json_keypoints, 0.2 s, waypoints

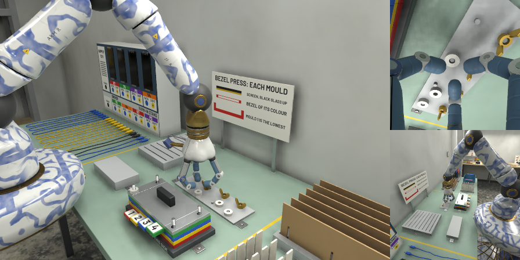R 498 -128 33, 0 0 -100, 100 9 0, 25, tips 0 -21 133, 18 10 132, -18 10 133. Base. Camera 96 -732 473, 51 78 -35, 83 -55 -2
{"arm": {"points": [498.4, -128.4, 153.1, 475.5, -130.2, 33.2, 520.7, -126.0, 33.1], "thumb": [0.0, -20.8, 132.5], "index": [17.6, 10.1, 132.3], "middle": [-18.3, 10.2, 132.5]}, "base": [0.0, 0.0, 0.000]}

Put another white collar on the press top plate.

{"arm": {"points": [497.8, -128.8, 146.5, 475.1, -130.6, 26.5, 520.1, -126.4, 26.4], "thumb": [0.0, -20.2, 132.4], "index": [17.8, 10.2, 132.5], "middle": [-18.4, 10.2, 132.4]}, "base": [-0.1, 0.0, 0.000]}
